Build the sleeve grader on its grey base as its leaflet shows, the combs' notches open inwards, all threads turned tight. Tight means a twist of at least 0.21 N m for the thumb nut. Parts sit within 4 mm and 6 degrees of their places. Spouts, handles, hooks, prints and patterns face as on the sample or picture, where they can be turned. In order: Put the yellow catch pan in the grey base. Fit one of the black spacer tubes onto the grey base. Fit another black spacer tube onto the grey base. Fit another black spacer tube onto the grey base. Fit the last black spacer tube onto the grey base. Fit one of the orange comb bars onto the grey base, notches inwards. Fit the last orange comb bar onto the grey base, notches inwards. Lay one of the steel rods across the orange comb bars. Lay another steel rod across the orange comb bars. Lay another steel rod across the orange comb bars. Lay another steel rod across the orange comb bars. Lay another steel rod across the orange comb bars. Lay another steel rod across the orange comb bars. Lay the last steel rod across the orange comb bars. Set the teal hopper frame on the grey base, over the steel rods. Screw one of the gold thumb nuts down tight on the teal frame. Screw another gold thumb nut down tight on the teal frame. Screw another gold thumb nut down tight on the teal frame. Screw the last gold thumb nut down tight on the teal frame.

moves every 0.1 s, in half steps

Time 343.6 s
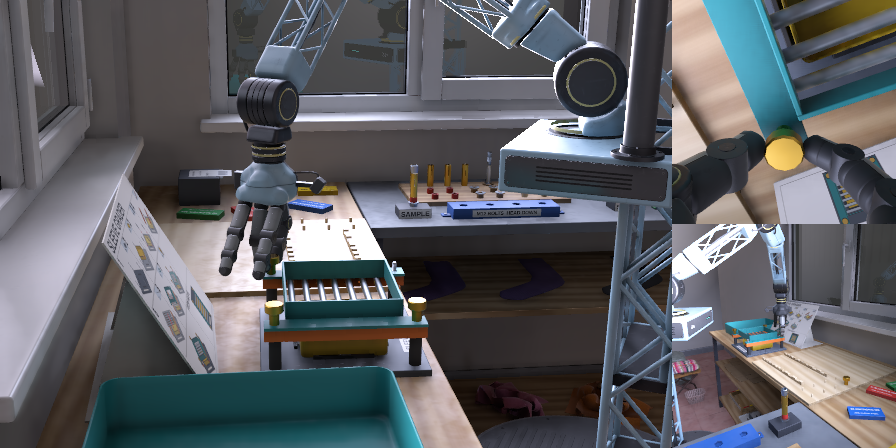C516 R471627642500600500469500405027t500474676i530624657m500524678r470625657e522481712

Rt500516494i500494505m500473489r500493506
Rt500524490i500493506m500464482r500493506
Ri500492506m500465483r500492506
Ri500492506r500492506
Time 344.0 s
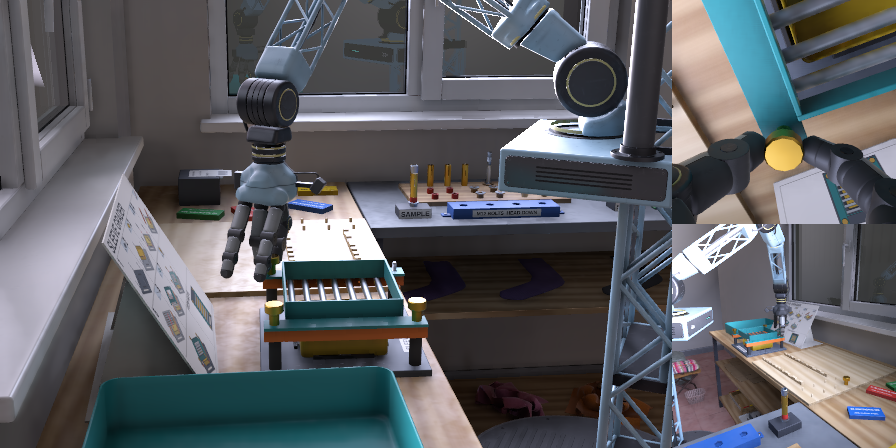C516 R471627642500600500469500405023t500476675i530619662m500522677r470619662e522482712

Ri500492506r500492506
R500498500500512500500i500492505r500492505
R500498500500528500500i500492505r500492505
R501498502500536500500i500492505r500492505
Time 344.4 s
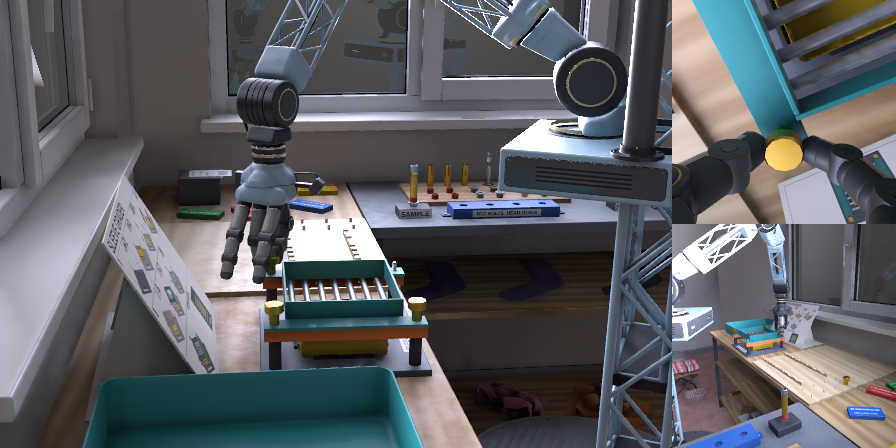C516 R471627642500600500461500408023t500476675i530608669m500522677r470608670e523481711

R501498502500538500500i500492505r500492505
R501498502500538500500i500492504r500493504
R501498502500538500500
R500498500500530500500i500495502
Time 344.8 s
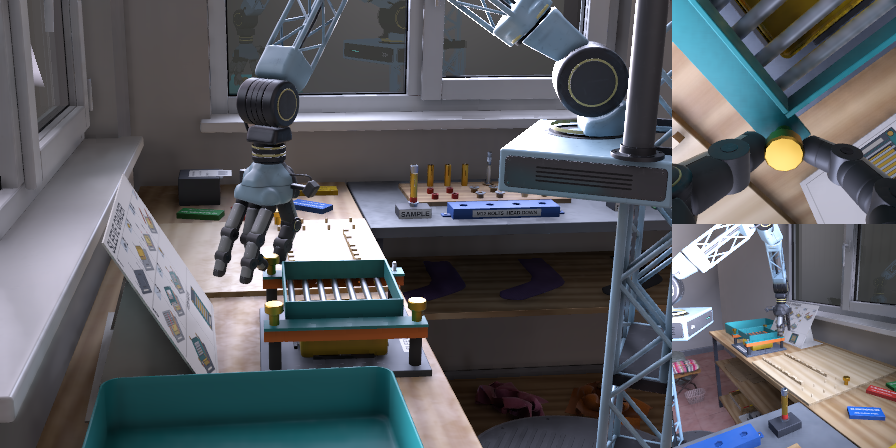C516 R471627642500600500439500421023t500476675i530598675m500522677r470600675e524478708

R500498500500522500500i500496502r500498501
R500498500500516500500
R500498500500514500500
R500500500500498500500
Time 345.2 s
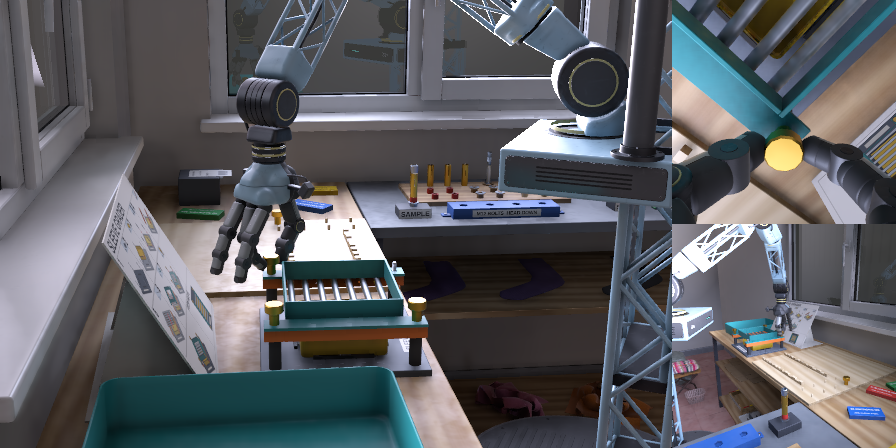C516 R471627642500600500430500429023t500476675i530595676m500522677r470598675e525477706

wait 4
Rt500516494m500475490r500499500
Rt500505499m500492498r500499500
Rt500499500m500500501r500501500
Rm500501500r500501500
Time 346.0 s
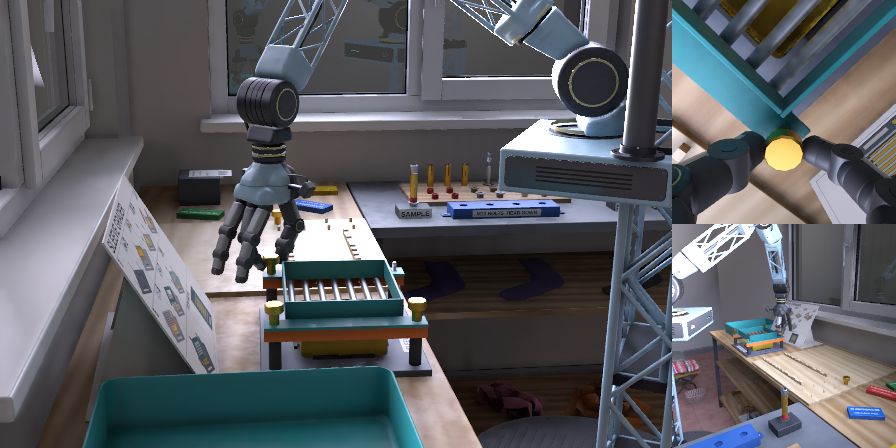C516 R471627642500600500432500426026t500474675i530594677m500523678r470598675e525478706

Rt500499499
Rm500500499
Rt500497500m500503500
Rt500494501i500511494m500506500r500510494
Rt500493501i500517491m500507500r500515491
Rt500496501i500517490m500504500r500516490
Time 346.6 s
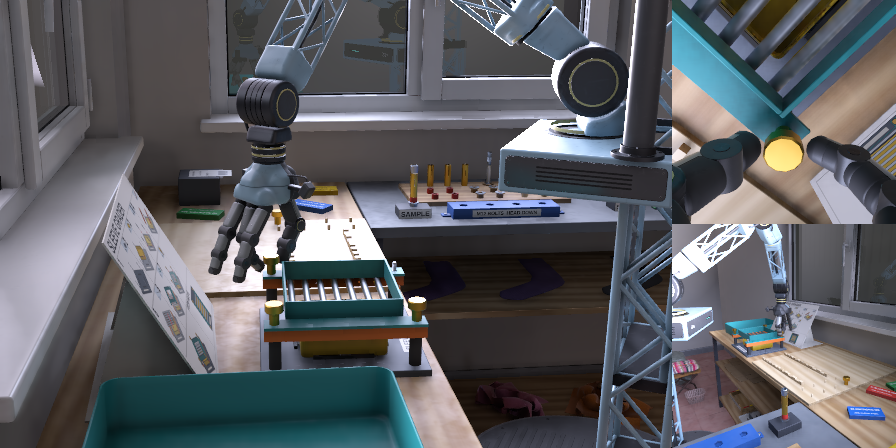C516 R471628642500600500432500427036t500469675i530603672m500529678r470606671e525478706

R500496500i500516489r500514490
R501480502i500514489r500512491
R501464502i500511491r500509492
R502454504r500506495
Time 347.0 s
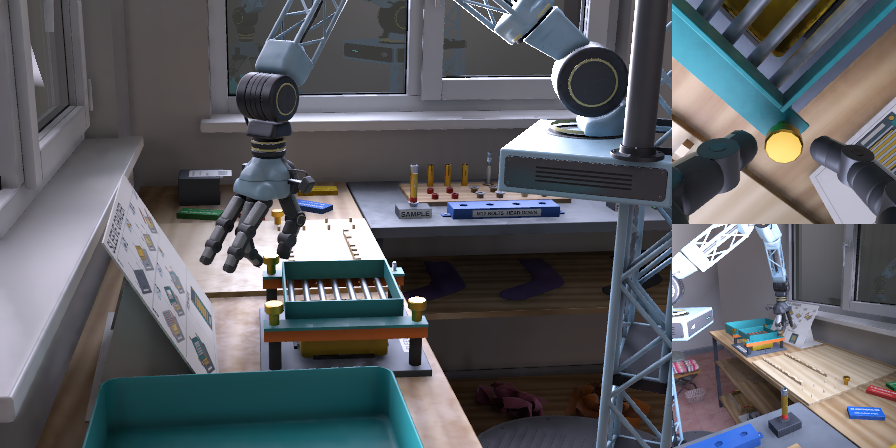C516 R471624642500600500432500427040t500467676i530621660m500530678r470621660e526476707

R501456513500502500500i500504497r500503497
R497466540500508500500
R497478572500516500500
R495490610499522498500r500504496e527480560
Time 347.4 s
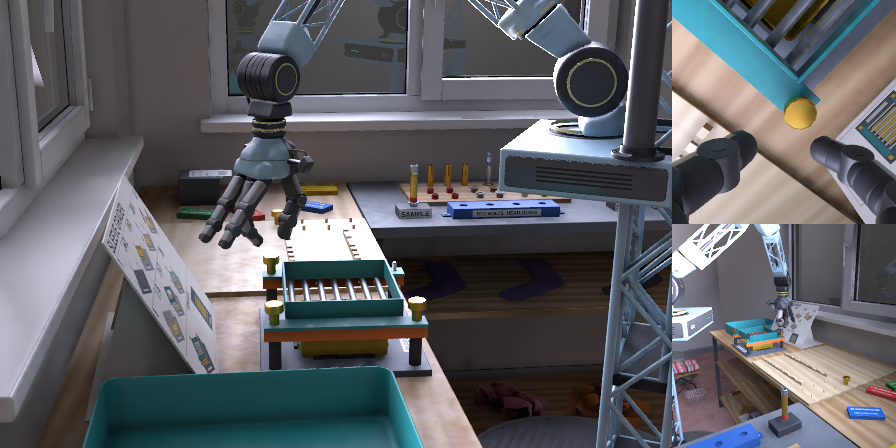C516 R471617647499600500430499429040t500467676i530625657m500530678r470621660e531470711

R492496630499526498500r500505496e529484570
R491498644500528500500e531486572
R493498643502528499500e532486567
R493500643502530499500r500501499
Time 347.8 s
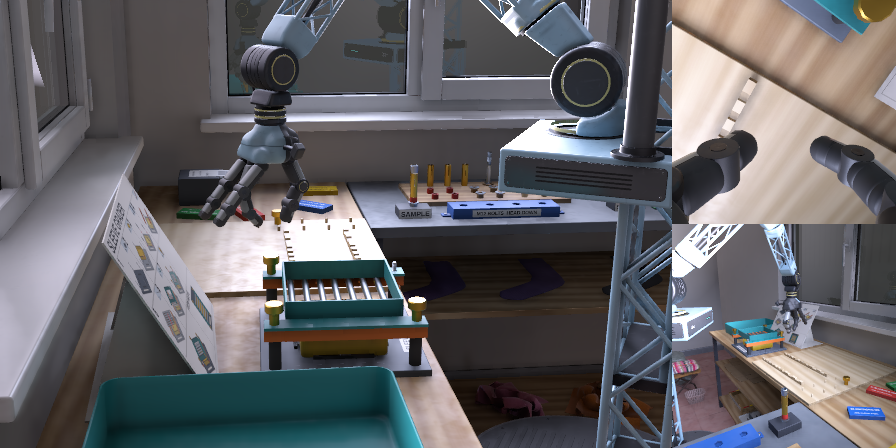C516 R469616677499600500416499445040t500467676i530625657m500530678r470625657e538467726

R491502644500530500500
R491500644500528500500
R493498643500528500500
R492500641502528499500e527504560
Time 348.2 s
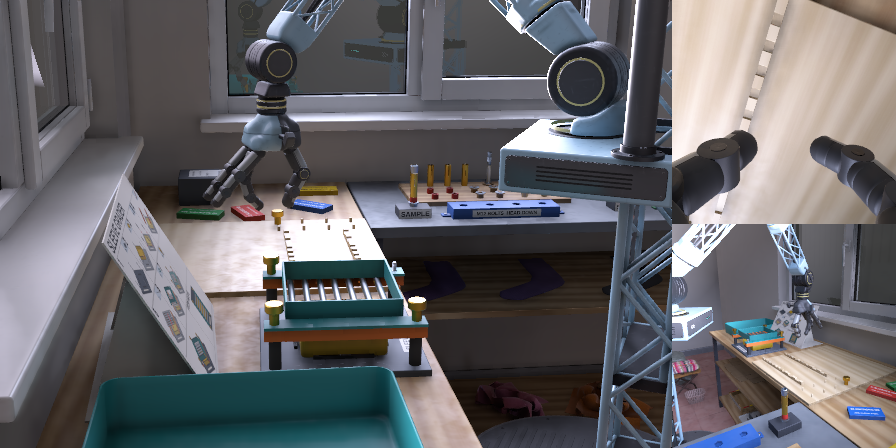C516 R468616706500600499407499463040t500467676i530625657m500530678r470625657e544465738

R493500643502530499500
R491500644500530500500
R491498644500528500500
R491500644502528499500
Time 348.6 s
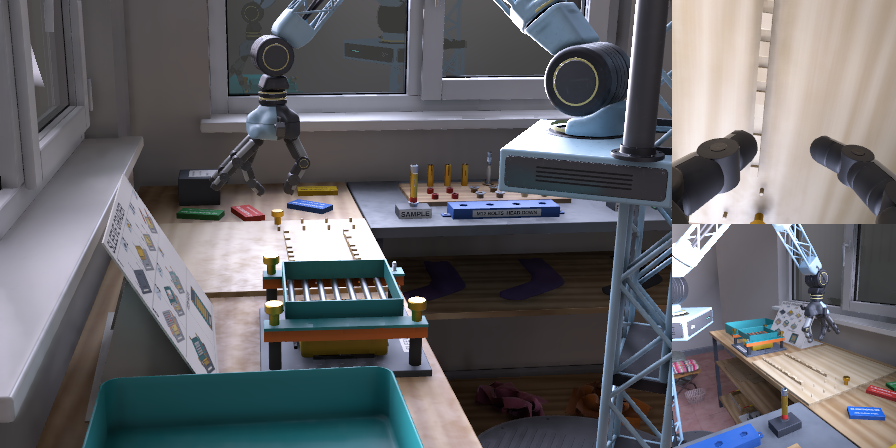C516 R466616735500600499401500483040t500467676i530625657m500530678r470625657e549467750

R492502641502528499500
R492508639501528502500e514524555
R494514639501528502500e510532556
R493528632500528500500e503540555
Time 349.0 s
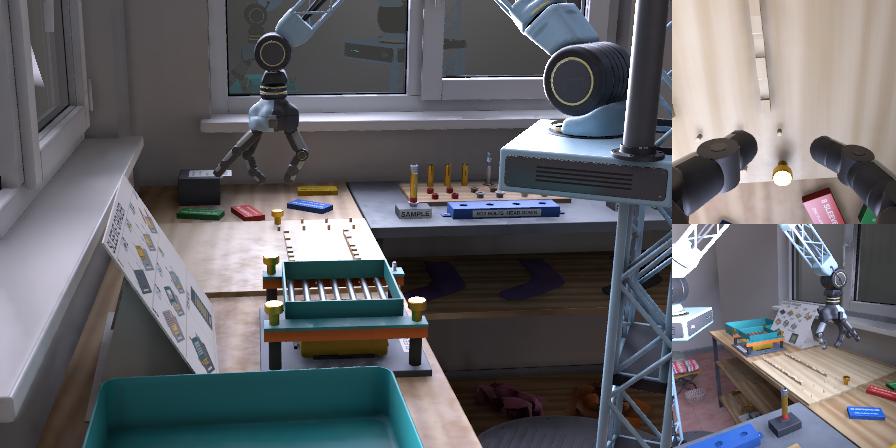C516 R464618764500600499400500503040t500467676i530625657m500530678r470625657e552472761

R492544620502524499500e492550549
R494564597502520499500
R494576571503514501500
R498568538
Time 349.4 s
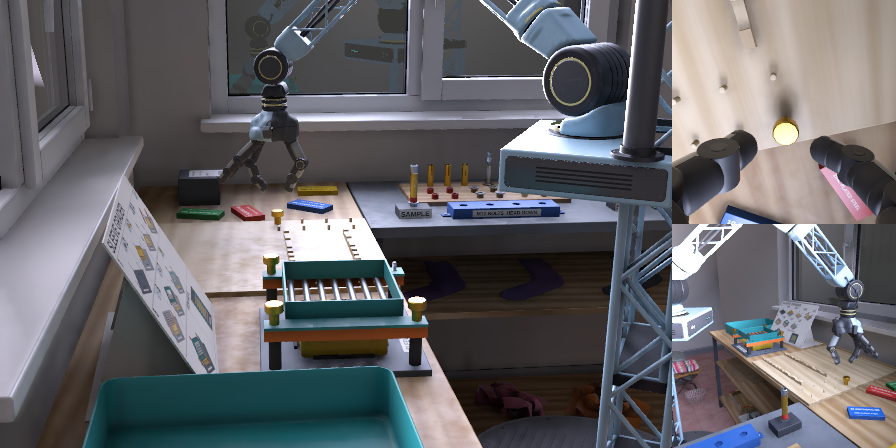C516 R464627783501600499401501517040t500467676i530625657m500530678r470625657e549484771

R499548513503502501500
R500524500
R499508498
hold
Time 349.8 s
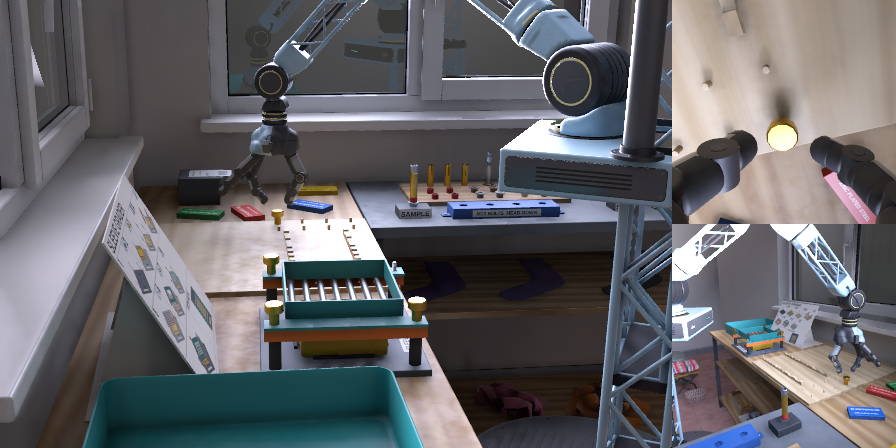C516 R463636787500600500402500519040t500467676i530625657m500530678r470625657e547488772

hold
hold
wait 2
R499500498
hold
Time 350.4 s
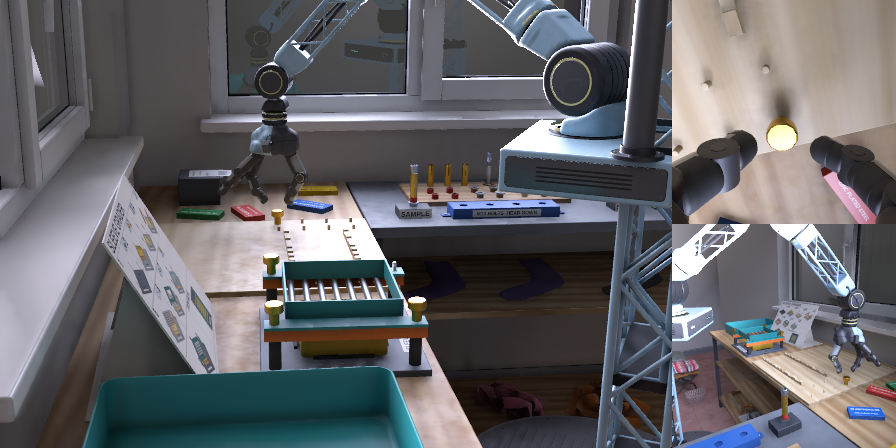C516 R463636786500600500402500519040t500467676i530625657m500530678r470625657e547487772

hold
hold
R502510504
R502520506
R504536509
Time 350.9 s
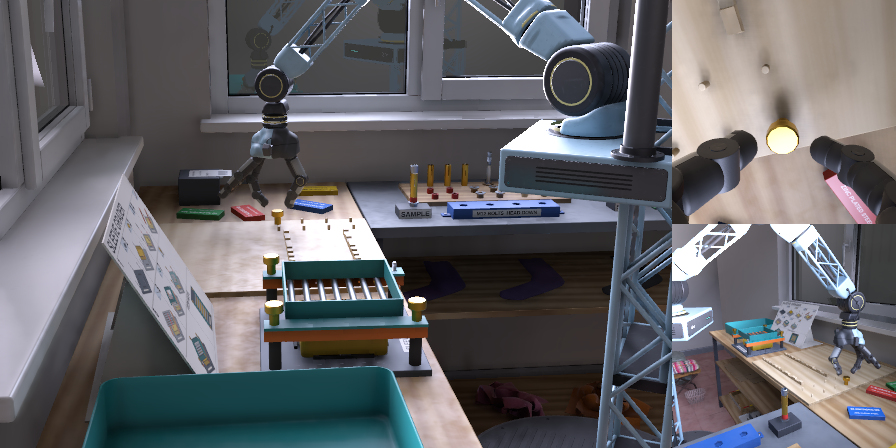C516 R463639787500600500402500519040t500467676i530625657m500530678r470625657e546489772

R505542511
R504540509
R502530504
R498514501
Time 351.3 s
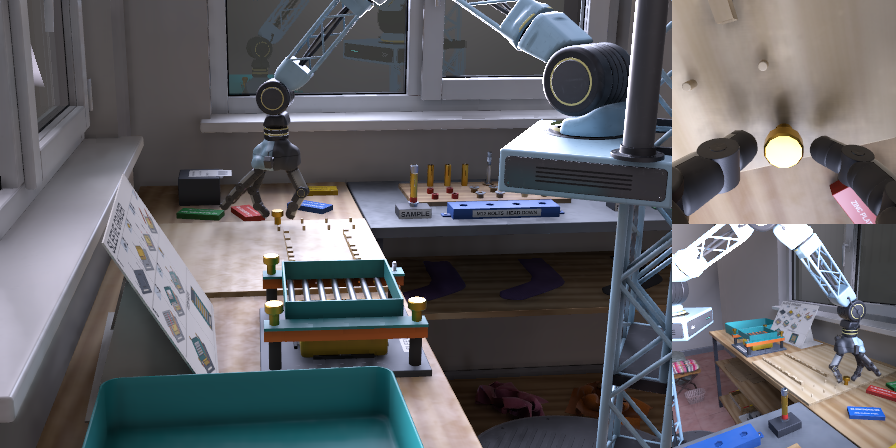C516 R464646789500600500402500519040t500467676i530625657m500530678r470625657e544493774

hold
R500500500
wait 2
Rt500503500m500497500
Rt500507500m500494500
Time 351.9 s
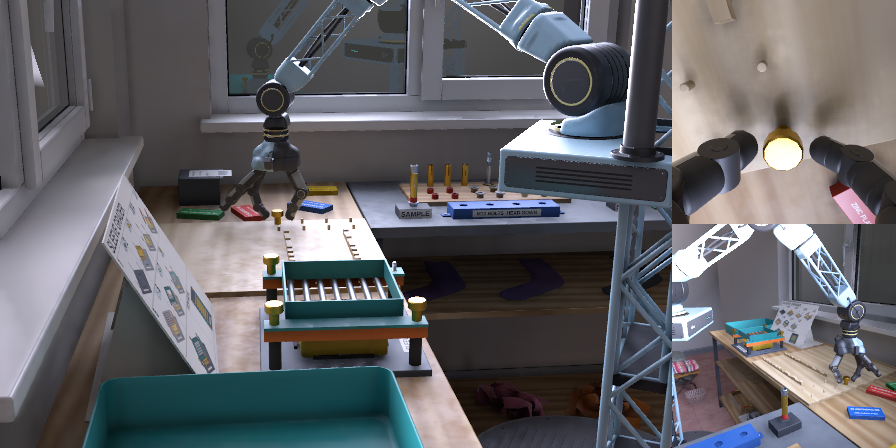C516 R464646789500600500402500519037t500469676i530625657m500529678r470625657e543494774

Rt500510500m500491500
Rt500512500m500489500
Rt500501500m500499500
Rt500503498i500497503m500493497r500497502
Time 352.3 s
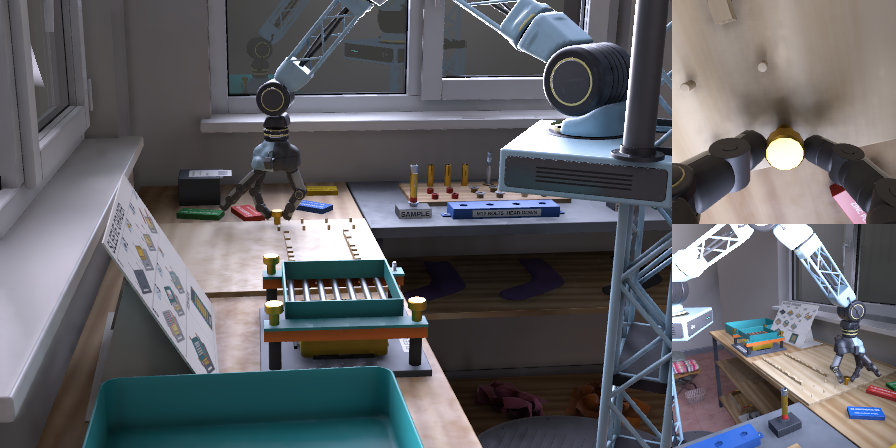C516 R464646789500600500402500519027t500474677i530625657m500524679r470625657e543494774

Rt500508496i500493506m500486494r500493506
Rt500511495i500493506m500482493r500493506
Ri500492506m500484494r500492506
Rt500512496i500492506m500482494r500492506
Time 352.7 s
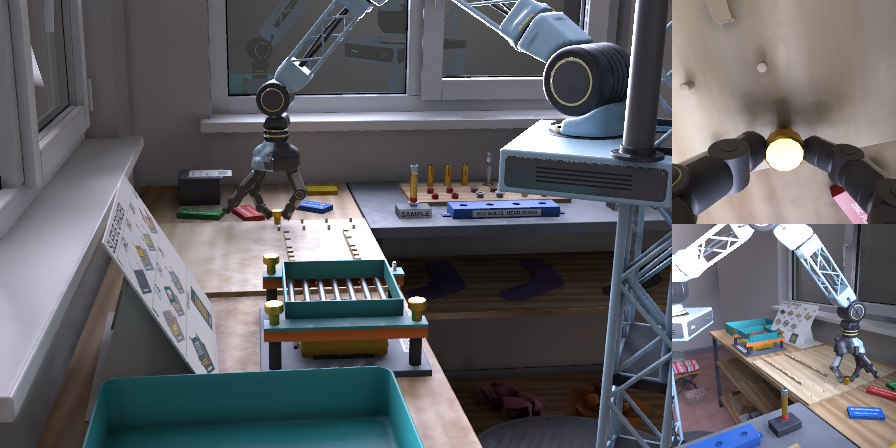C516 R464646789500600500402500519024t500476675i530616664m500523677r470616664e543494774

Ri500492506r500492506
Ri500492505r500492505
R500490500i500492505r500492505
R500474500i500492505r500492505
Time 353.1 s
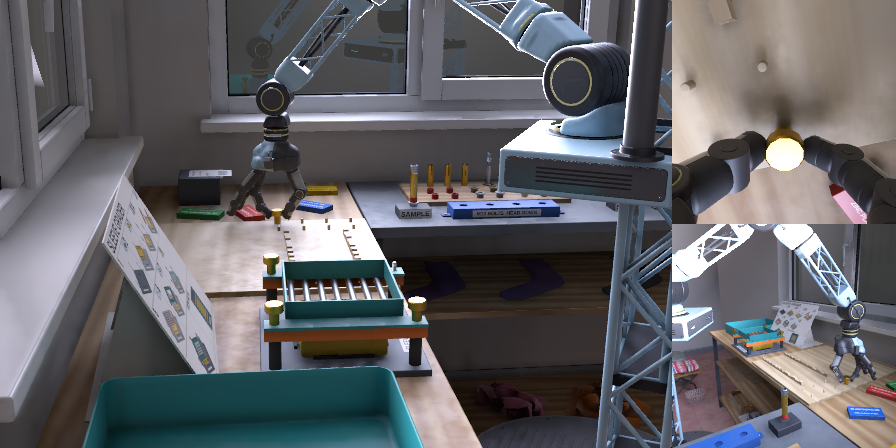C516 R464646789500600500402500519024t500476675i530608670m500523677r470607670e544494774

R502452499i500492505r500492505
R501434497i500493504r500492504e528464500
R508432482e531454492
R522444454e524446475
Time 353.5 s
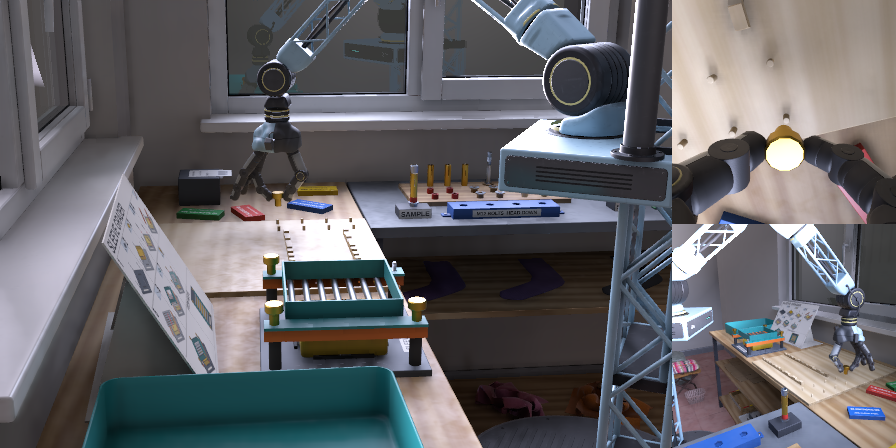C516 R464634788500600501402500519024t500476675i530600675m500523677r470598675e548486773

R536460418498502501500i500498501r500497501
R547470392
R554478379499504498500
R558484371
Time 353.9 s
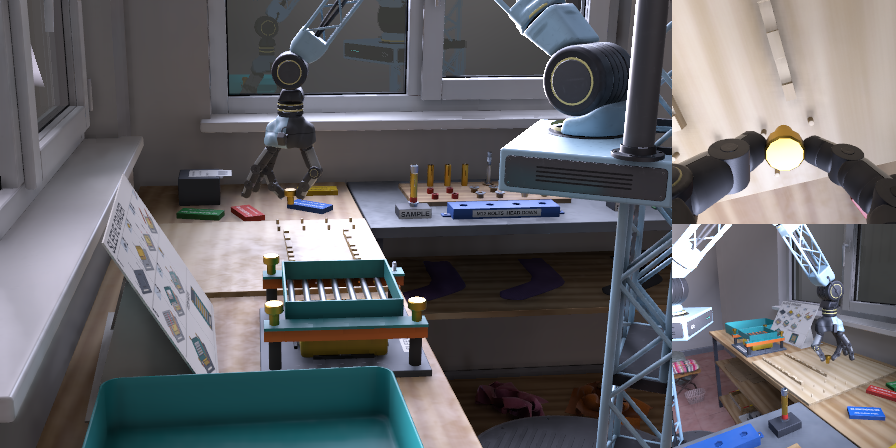C516 R474627765499600500402499521024t500476675i530598675m500523677r470595676e552473762

R559488368499502498500
R561490369500504500500
R560488370
R559488368499502498500e506460431
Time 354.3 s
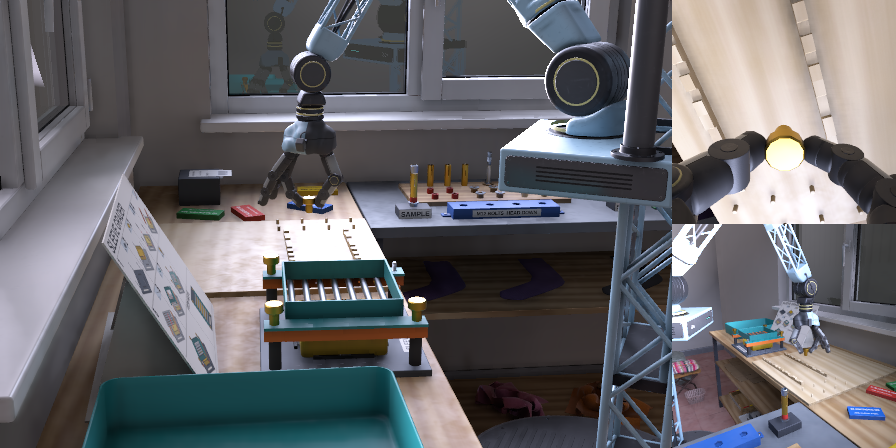C516 R486625738499600501403499523024t500476675i530598675m500523677r470595676e553462745

R559488368497502499500
R560490370497504499500
R557488369
R557490369499504498500
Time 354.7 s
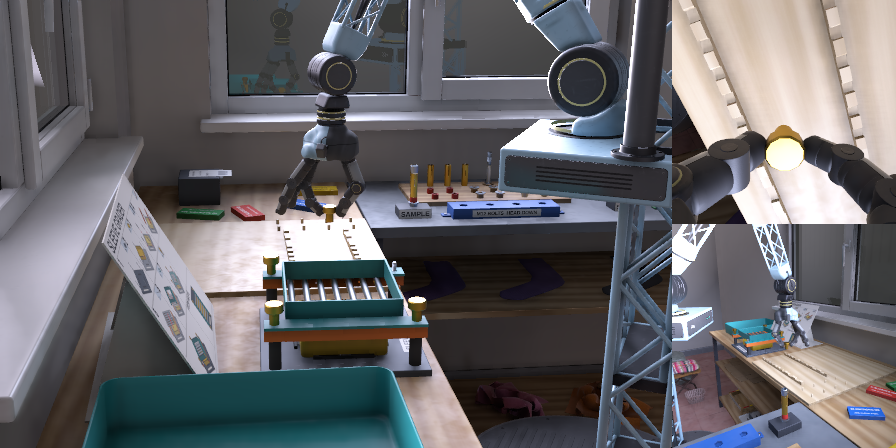C516 R498623711499600500403499525024t500476675i530598675m500523677r470595676e554454729

R560490370
R560490370499502498500
R560488370499502498500
R558488371499504498500
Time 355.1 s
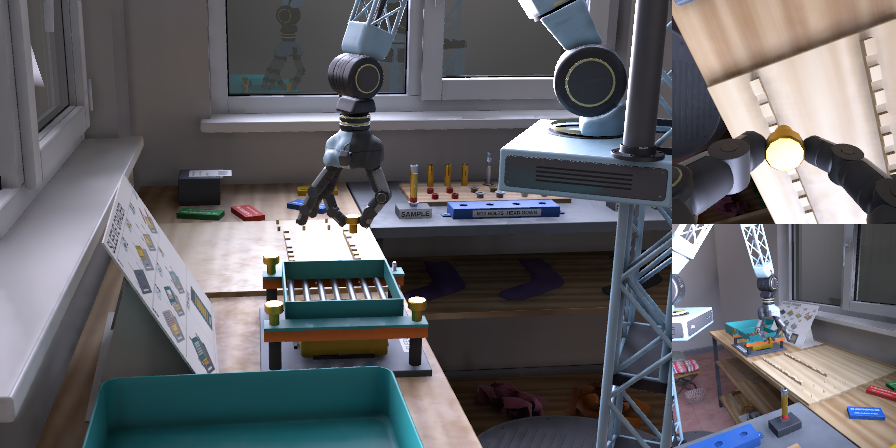C516 R510621685499600501404499527024t500476675i530598675m500523677r470595676e556449711

R558488371
R557490373497502499500e516490429
R554490379497502499500e517492435
R549492387e514494438
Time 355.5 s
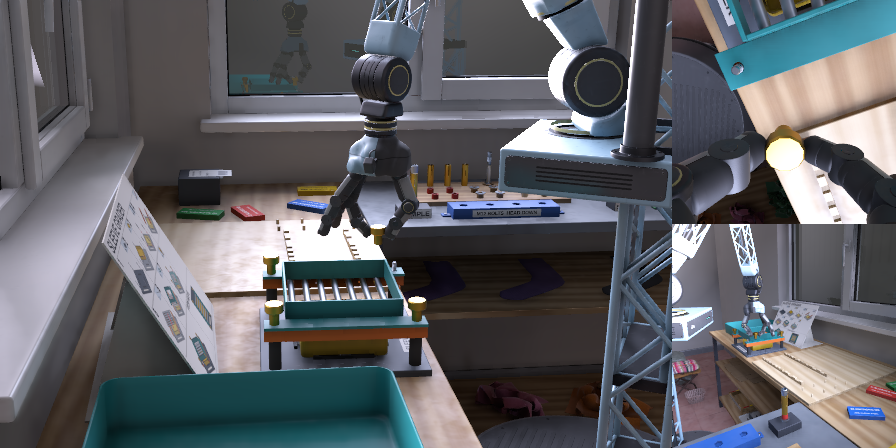C516 R520619662500600500404499529024t500476675i530598675m500523677r470595676e560446694

R542496405500502500500e511498446
R531502433e503502460
R517504463
R507504486
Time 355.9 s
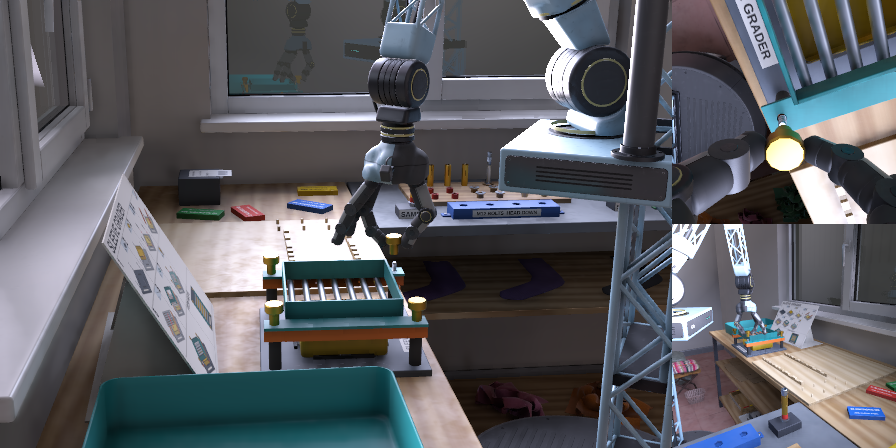C516 R527619647499600501405499530024t500476675i530598675m500523677r470595676e562446685

R501502497
hold
hold
hold
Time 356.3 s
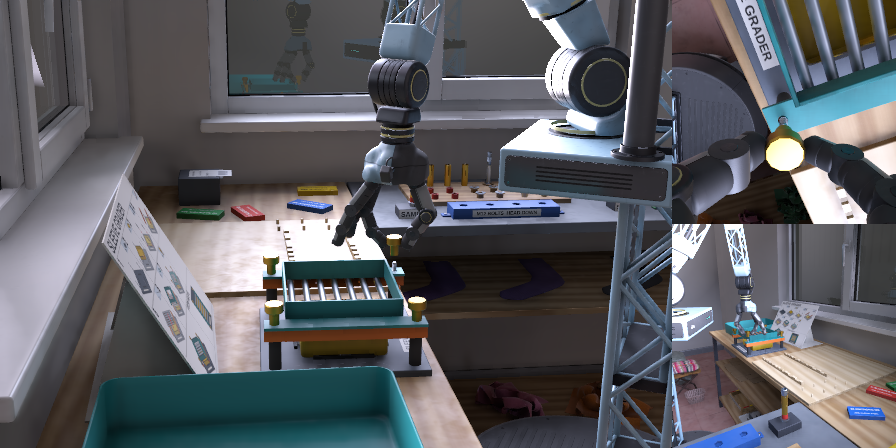C516 R527620647500600500405499530024t500476675i530598675m500523677r470595676e561446685

R500504500
R501508502499502503500
R501512502
R503510501502500504500
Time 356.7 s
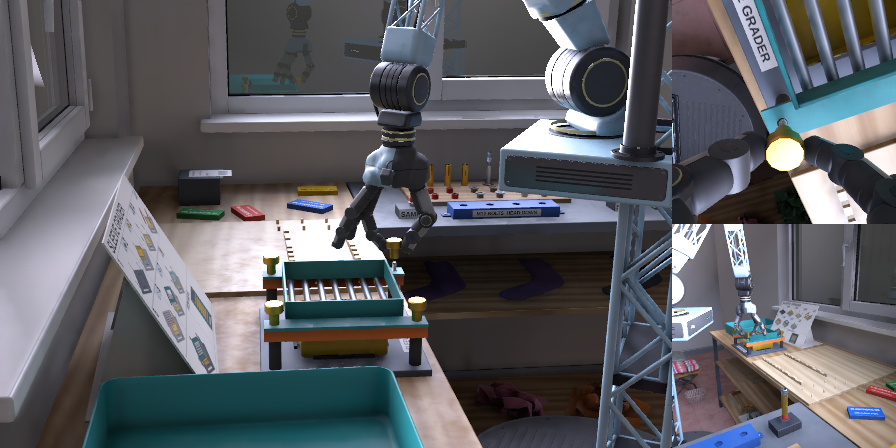C516 R527621647498600500405499531024t500476675i530598675m500523677r470595676e561447684

R503510501
R502510499
R500512500
R498512501
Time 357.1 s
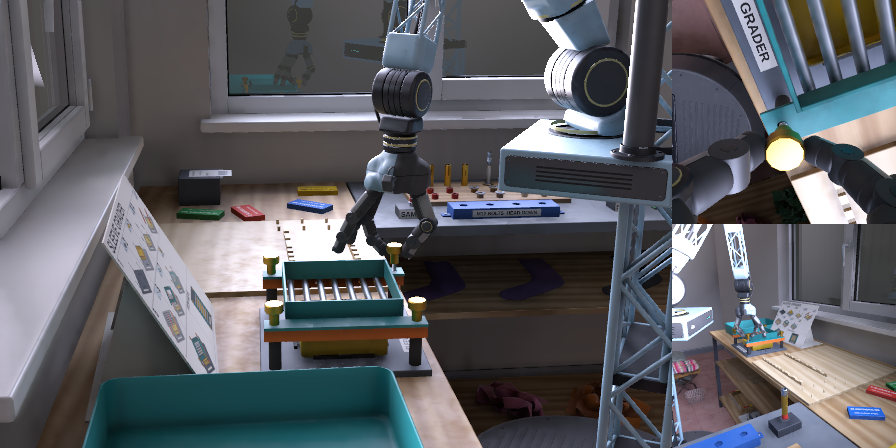C516 R527624647498600501405498530024t500476675i530598675m500523677r470595676e560448680

R500512500
R500510500
R500512500
R500512500
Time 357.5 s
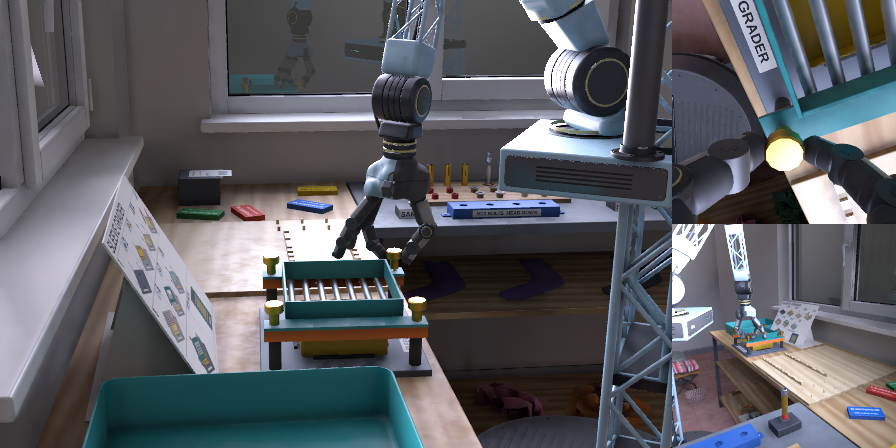C516 R527626647498600501405498530024t500476675i530598675m500523677r470595676e558449679

R500512500
R500498500
hold
hold
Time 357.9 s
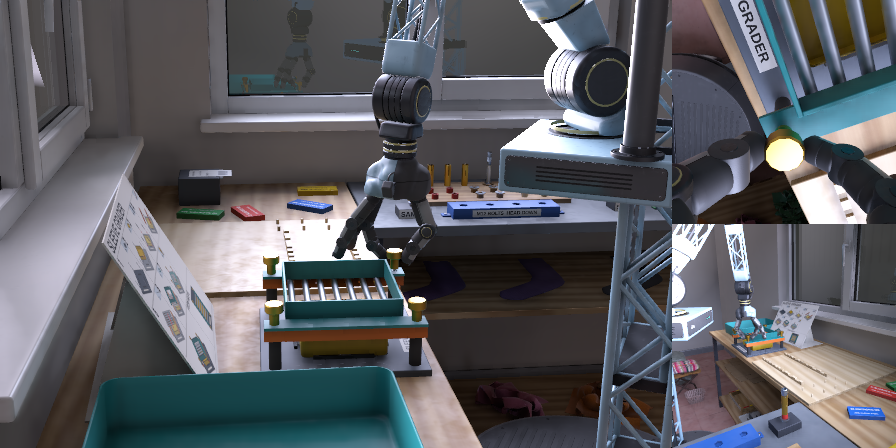C516 R527626647498600501405497530024t500476675i530598675m500523677r470595676e558449678

hold
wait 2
R499500498498544501500
R499500498498590501500
R499498498498614501500
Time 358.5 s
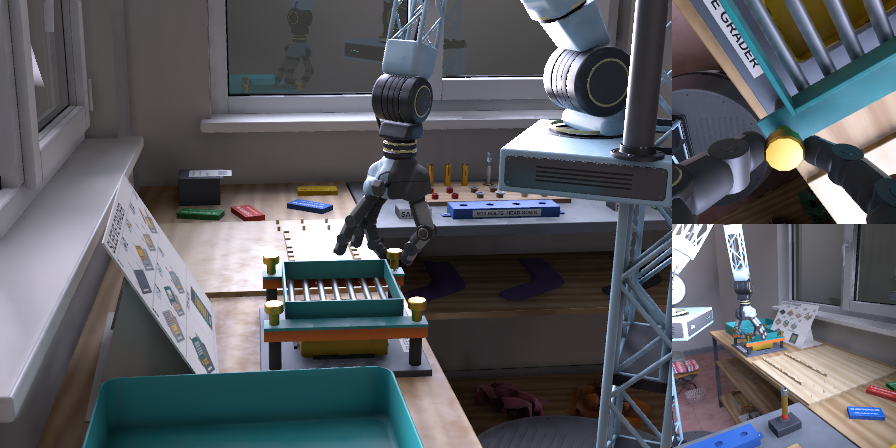C516 R527626647498600501417498556024t500476675i530598675m500523677r470595676e559449675

R499500498496614502500
R500500500496614502500
R498498501498608501500
R498500501500572500500
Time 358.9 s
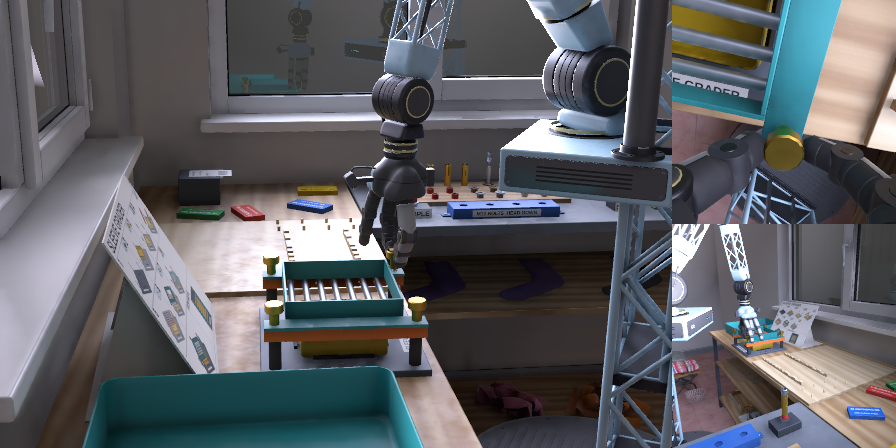C516 R528626647498600500482499598024t500475675i530598675m500522677r470595676e564449668

hold
R498498501
hold
hold
